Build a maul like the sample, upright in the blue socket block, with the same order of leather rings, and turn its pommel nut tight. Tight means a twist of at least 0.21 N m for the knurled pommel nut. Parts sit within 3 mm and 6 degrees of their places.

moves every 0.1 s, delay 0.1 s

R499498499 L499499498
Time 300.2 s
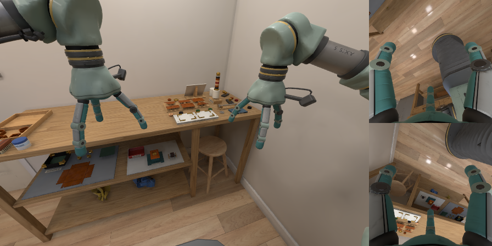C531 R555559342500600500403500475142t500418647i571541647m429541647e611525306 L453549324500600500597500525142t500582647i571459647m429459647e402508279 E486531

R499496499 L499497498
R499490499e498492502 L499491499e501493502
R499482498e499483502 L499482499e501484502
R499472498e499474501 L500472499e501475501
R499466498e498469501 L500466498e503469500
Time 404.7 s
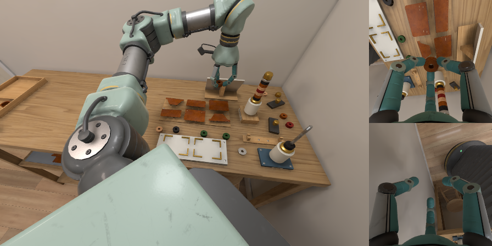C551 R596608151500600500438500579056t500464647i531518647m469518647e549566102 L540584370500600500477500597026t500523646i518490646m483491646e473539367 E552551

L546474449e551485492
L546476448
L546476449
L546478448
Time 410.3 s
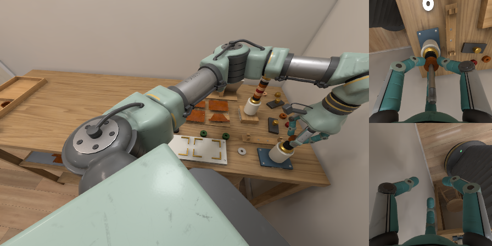C551 R596608151500600500438500579056t500464647i531518647m469518647e548567102 L593601313500600502477498597026t500523646i518490646m482491645e531552345 E552551

L498506500
hold
hold
hold
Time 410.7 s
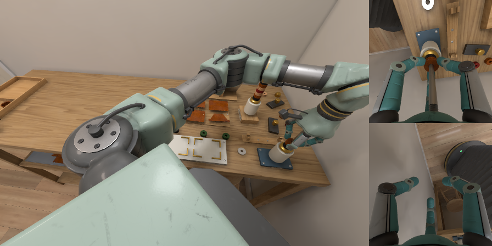C551 R596608151500600500438500579056t500464647i531518647m469518647e548567102 L592603313500600503477497597026t500523646i518490646m482491645e531553345 E552551

hold
Lt500492497i493505497m506505497
Lt500499500i499500500m501500500
Lt500502500i501499500m499499500
Lt500503500i502499500m498499500
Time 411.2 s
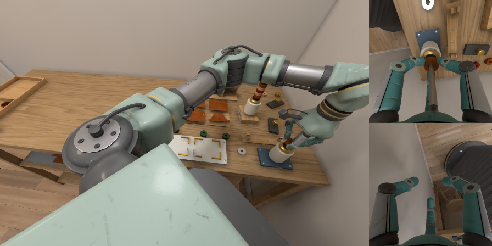C551 R596608151500600500438500579056t500464647i531518647m469518647e548567102 L592604313499600503477497597029t500525646i519489646m481490646e531553345 E552551

Lt500504500i503499500m497499500
Lt500508500i509495500m491495500
Lt500509500i511494500m489493500
hold
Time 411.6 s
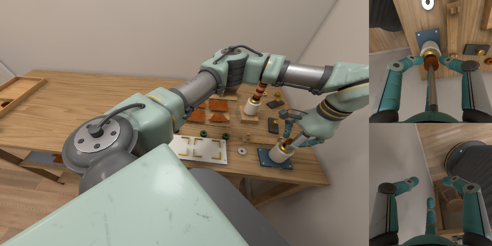C551 R596608151500600500438500579056t500464647i531518647m469518647e548567102 L592603313499600503477497597045t500532646i526486646m474486646e531553345 E552551

Li505497500
Li502498500
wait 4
L499492500
L499480500
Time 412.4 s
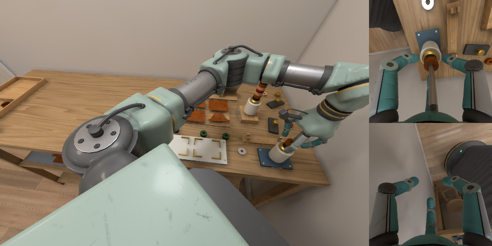C551 R596608151500600500438500579056t500464647i531518647m469518647e548567102 L592603313499600503477497597055t500536646i531482646m469483646e531553345 E552551

L499464500
L499450500
L498441500
L498436500
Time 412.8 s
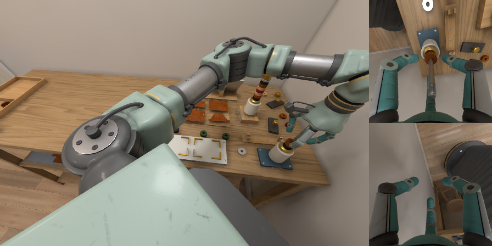C551 R596608151500600500438500579056t500464647i531518647m469518647e548567102 L593592313500600503477497597055t500536646i531482646m469483646e531543344 E552551

L498438501499500500500
L498443501498500500500
L498454501
L498465500498500499500
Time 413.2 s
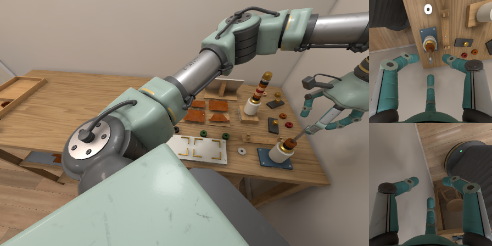C551 R596608151500600500438500579056t500464647i531518647m469518647e548567102 L593573313500600501477499597055t500536646i531482646m469483646e531530342 E552551

L498478500
L498488500
hold
hold
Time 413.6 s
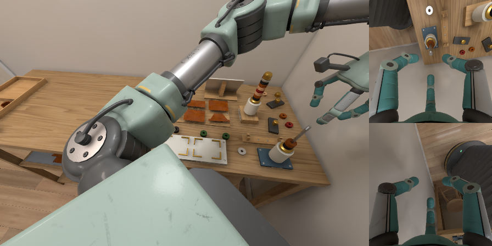C551 R596608151500600500438500579056t500464647i531518647m469518647e548567102 L592566313500600500477500597055t500536646i531482646m469483646e530526341 E552551

hold
E498500
E486499
E463497
E432493
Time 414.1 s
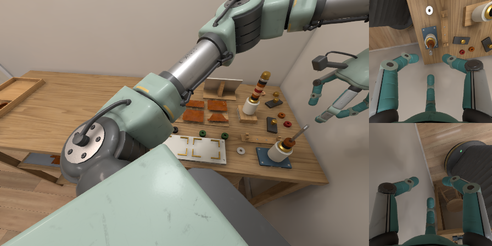C550 R599608155500600500435500576056t500464647i531518647m469518647e554567104 L589566317500600500473500596055t500536646i531482646m469483646e525526342 E550550

E400490
E372487
E350485
E335484
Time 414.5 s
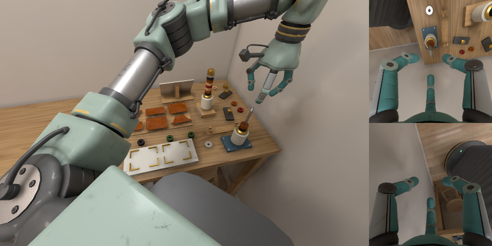C548 R623609206500600500408500539056t500464647i531518647m469518647e604568140 L542567347500600500433500575055t500536646i531482646m469483646e474527341 E523548

E329483
E333483
E345485
E366487
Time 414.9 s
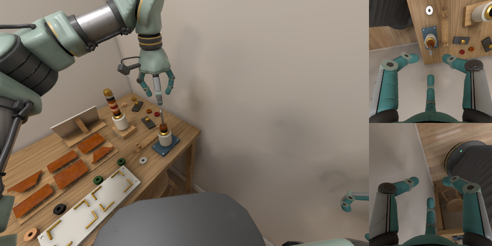C544 R611611288500600500404500472056t500464647i531518647m469518647e638569226 L459568346500600500401500515055t500536646i531482646m469483646e410528298 E484544

E393490
E427493
hold
hold
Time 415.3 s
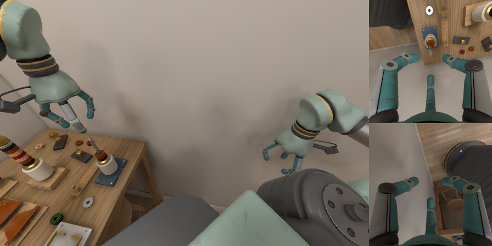C542 R582611324500600500421500439056t500464647i531518647m469518647e630570276 L419569322500600500402500478055t500536646i531482646m469483646e391529260 E463542

hold
hold
hold
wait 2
B500501502
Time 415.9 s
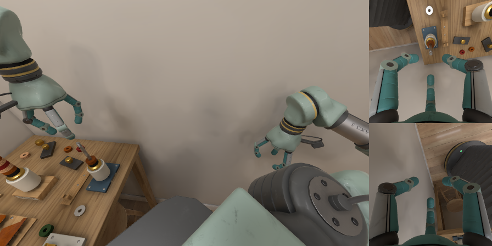C542 R580611326500600500422500437056t500464647i531518647m469518647e629570279 L417569320500600500403500476055t500536646i531482646m469483646e391529258 E461542

B498502509
B496504521
B493507534
B491510546
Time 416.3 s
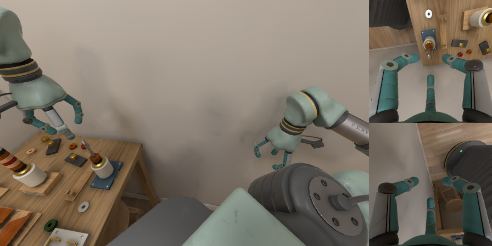C542 R579612325500600500422500437056t500464647i531518647m469518647e629570278 L417569320500600500403500476055t500536646i531482646m469483646e390529257 E461542

B488512556
L499498497 B486513565
B485515572
B484516578
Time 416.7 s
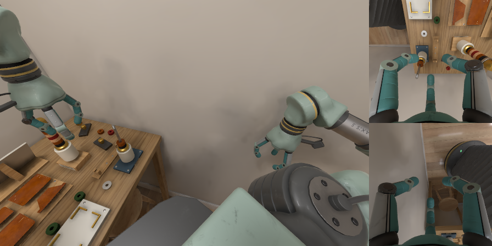C542 R580611326500600500422500437056t500464647i531518647m469518647e629570279 L417569320500600500403500476055t500536646i531482646m469483646e391529257 E461542

B483516582
B482516585
B482517585
B483517583
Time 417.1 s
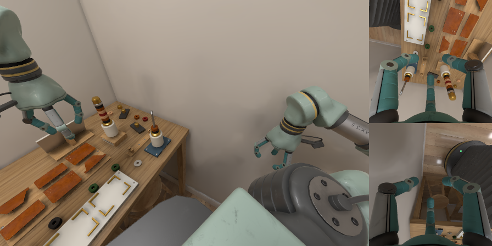C542 R580611326500600500422500437056t500464647i531518647m469518647e629570279 L417569320500600500403500476055t500536646i531482646m469483646e391529257 E461542

B484516578
B485515573
B486513565
B488511557
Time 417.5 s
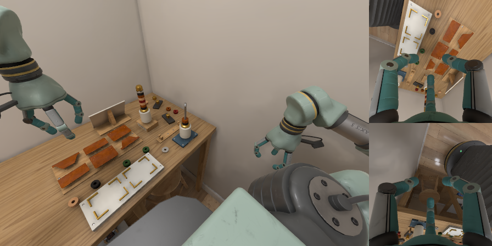C542 R580611326500600500422500437056t500464647i531518647m469518647e630570279 L418569321500600500403500476055t500536646i531482646m469483646e391529258 E461542

B491509546
B493508536
B496505523
B498502511
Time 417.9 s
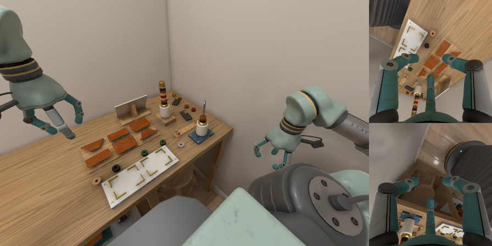C542 R580611326500600500422500437056t500464647i531518647m469518647e629570280 L418569321500600500403500476055t500536646i531482646m469483646e391529258 E461542

hold
hold
hold
hold
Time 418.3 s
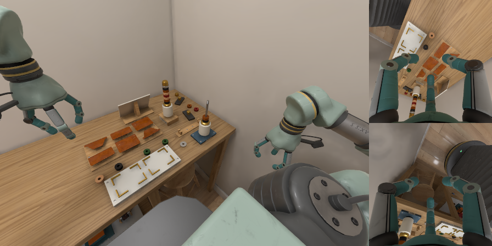C542 R580612326500600500422500437056t500464647i531518647m469518647e629570279 L418569320500600500403500476055t500536646i531482646m469483646e391529258 E461542

hold
hold
hold
hold
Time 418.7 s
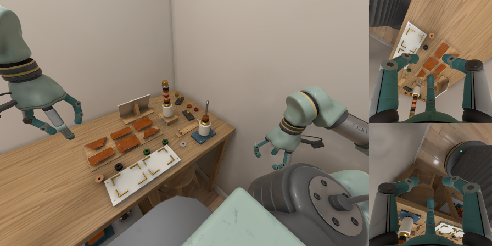C542 R580611326500600500422500437056t500464647i531518647m469518647e629570279 L417569320500600500403500476055t500536646i531482646m469483646e391529258 E461542

R488499505 L499491487
R473499510 L496484473500501500500
R454499515 L493477455
R441500516 L490477442500502500500
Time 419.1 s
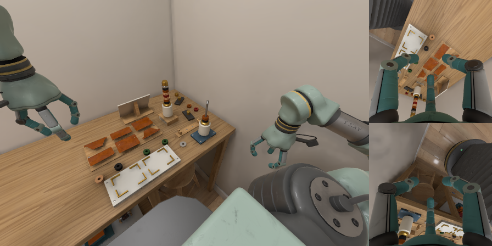C542 R573612329500600500422500437056t500464647i531518647m469518647e627570288 L416565314500600500403500477055t500536646i531482646m469483646e387527253 E461542

R433501515e470494582 L489479433
R429501512 L489482428500502500500
R429501509 L490486427
R429502507 L490489426499502500500
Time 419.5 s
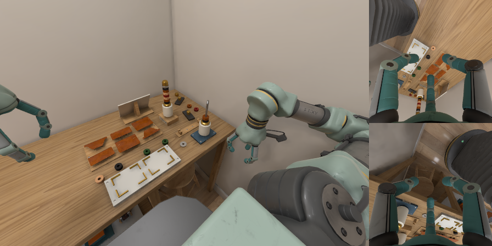C542 R551612333501600500422501437056t500464647i531518647m469518647e617565315 L413559293499600501402500479055t500536646i531482646m469483646e378524236 E461542

R429502504 L490492426499502499500
R428503503 L490495425499502499500
R427503501 L490498425499502499500
R426504500 L490501425499502500500
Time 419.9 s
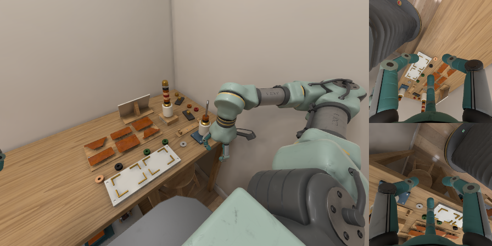C542 R528614335501600500422501437056t500464647i531518647m469518647e597548338 L410557269500600501402500481055t500536646i531482646m469483646e371526217 E461542

R426504498e416468547 L489504427499502500500
R426505497e415477539 L490507428499502500500
R427505495e414483531 L491511435499502500500
R427505495 L493514443499502500500
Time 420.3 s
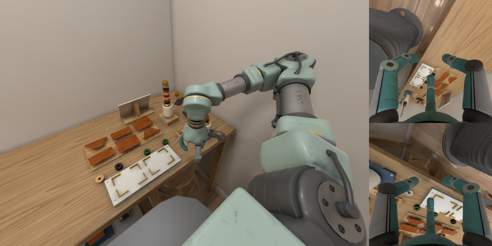C542 R504615335501600500422501437056t500464647i531518647m469518647e570539352 L407560246500600501401500483055t500536646i531482646m469483646e368529195 E461542

R427504494 L495514458
R428505494 L497512471
R428505493 L499507485
R429505493 L500503493
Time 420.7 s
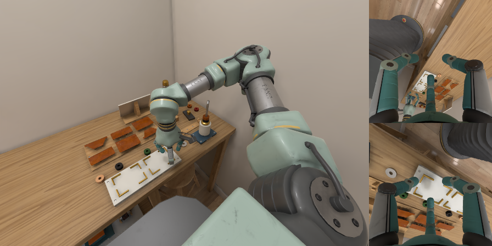C542 R481617334501600500422501437056t500464647i531518647m469518647e544538357 L406564235500600500401500484055t500536646i531482646m469483646e369534183 E461542

R429505491
R429505490
R430506488e428507487
R430505487
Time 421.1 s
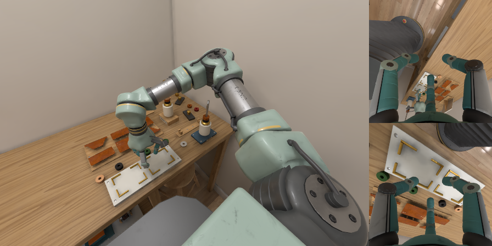C542 R457619330501600500422501437056t500464647i531518647m469518647e520540355 L405564234500600500401500484055t500536646i531482646m469483646e369534182 E461542

R431506485
R431506483
R432507481
R434507478
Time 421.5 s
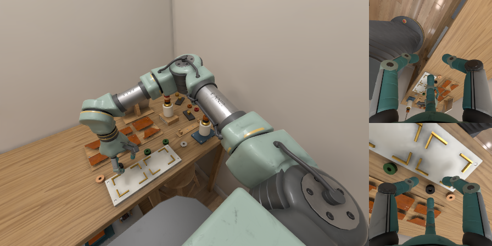C542 R434622326501600500422501437056t500464647i531518647m469518647e498543347 L406565234500600500401500484055t500536646i531482646m469483646e369534182 E461542

R441507476
R451507476
R468509483
R484512490
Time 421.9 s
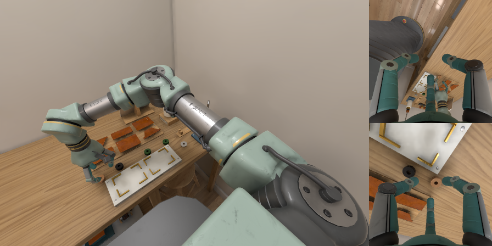C542 R417625318501600500422501437056t500464647i531518647m469518647e483547337 L406565234500600500401500484055t500536646i531482646m469483646e369534183 E461542

R496510497
hold
hold
hold
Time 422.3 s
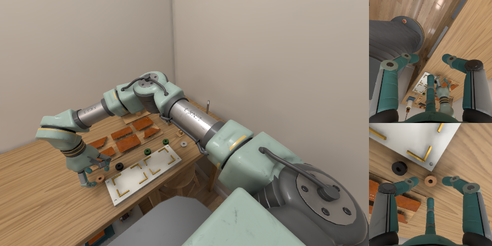C542 R415628317500600500422500437056t500464647i531518647m469518647e481550336 L406565234500600500401500484055t500536646i531482646m469483646e369534183 E461542

hold
hold
hold
L503498501
R503499501 L505498501
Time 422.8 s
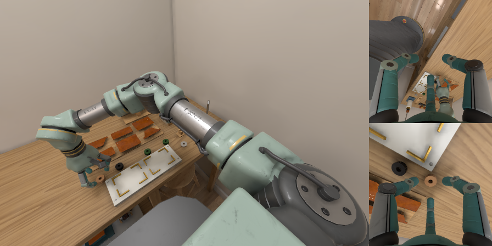C542 R415628317500600500422500437056t500464647i531518647m469518647e481550336 L406565234500600500401500484055t500536646i531482646m469483646e369534183 E461542

hold
R503499501 L504499501
hold
hold
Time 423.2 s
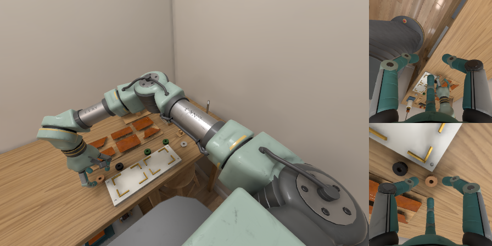C542 R416628318500600500422500437056t500464647i531518647m469518647e481550336 L406564235500600500401500484055t500536646i531482646m469483646e369534184 E461542

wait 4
R501502499500500501500t500505500i496498500m504498500
R500508498
R500515497t500505500i496498500m504498500
R500520498t500505500i496497500m504498500
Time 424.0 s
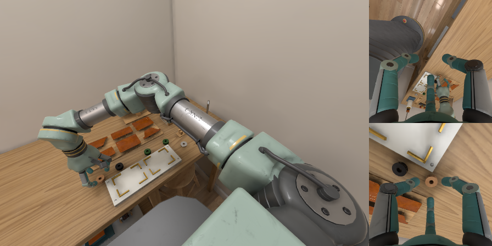C542 R416629317500600500422500437049t500468647i528516647m472516647e481551336 L406565235500600500401500484055t500536646i531482646m469483646e369534184 E461542

R501519499t500505500i496497500m504497500
R501514500t500505500i496498500m504497500
R501507500t500505500i496498500m504497500
Rt500505500i496498500m504498500
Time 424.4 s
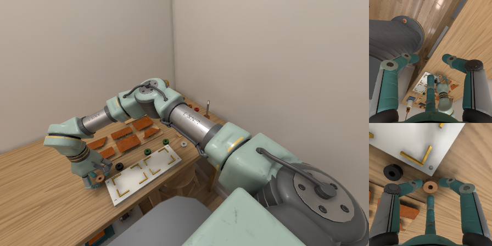C542 R415635317500600500422500437038t500474646i524514647m476513647e481555336 L406565235500600500401500484055t500536646i531482646m469483646e369534184 E461542

R502500499t500505500i496498500m504498500
Rt500505500i496498500m504498500
Rt500505500i496497500m504498500
Rt500502499i497498499m503498499
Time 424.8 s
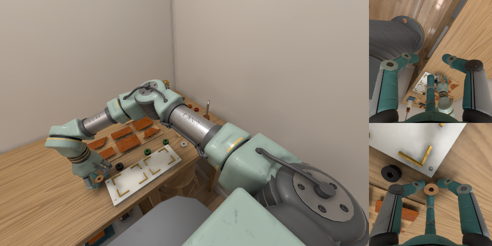C542 R415636317500600500422500437029t500479647i520512647m480512647e480555336 L406565235500600500401500484055t500536646i531482646m469483646e369534184 E461542

Rt500507496i490494495m510494495
Rt500512494i484491491m516491491
Rt500514493i482490490m518490490
Rt500513494i483490491
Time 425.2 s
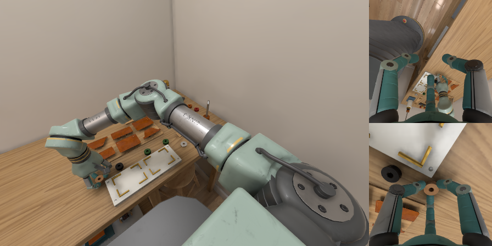C542 R415636317500600500422500437026t500481646i519511646m481510646e481555336 L406565235500600500401500484055t500536646i531482646m469483646e369534184 E461542

Rm517492491
hold
hold
R501485500
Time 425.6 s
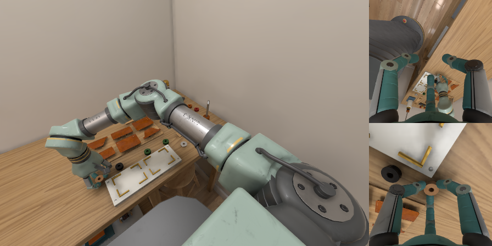C542 R415636317500600500422500437026t500481646i519511646m481510646e481555336 L406565235500600500401500484055t500536646i531482646m469483646e369534184 E461542

R503471501
R513456506
R526450513
R537449520
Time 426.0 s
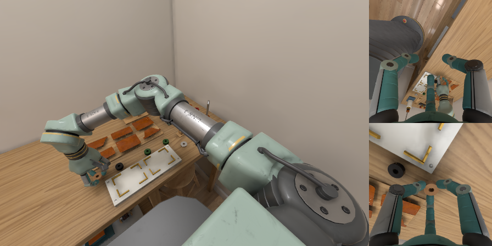C542 R417627318499600500422500437026t500481646i519511646m481510646e484548338 L407565235500600500401500484055t500536646i531482646m469483646e369534184 E461542

R544451524
R547454526
R549457526
R550459527 L501499499
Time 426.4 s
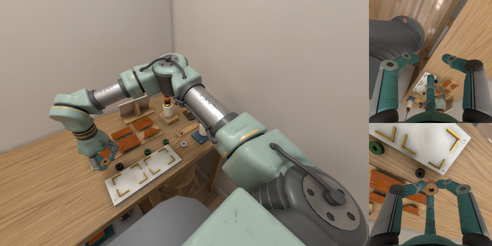C542 R430612326499600500422499437026t500481646i519511646m481510646e499537346 L406564235500600500401500484055t500536646i531482646m469483646e369534184 E461542

R552460528
R553462529
R554463529
R554465529
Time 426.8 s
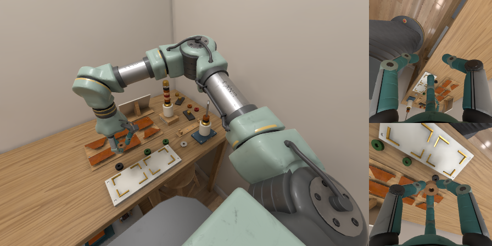C542 R446599335499600500422499437026t500481646i519511646m481510646e518528351 L406565234500600500401500484055t500536646i531482646m469483646e369534183 E461542

R554466530e556479503
R555468530
R555469531m517493492
R556470530
